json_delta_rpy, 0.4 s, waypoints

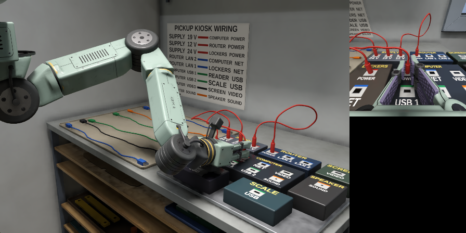R 681 -353 879, 98 0 -21, 0 -100 0, 11. Base. Camera 6 -833 1207, 64 71 -28, 74 -67 -1

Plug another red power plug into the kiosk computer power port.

{"arm": {"position": {"x": 0.1, "y": -0.1, "z": -0.9}, "rotation": {"roll": 0.0, "pitch": 0.2, "yaw": 0.0}, "grip": 0.18}}
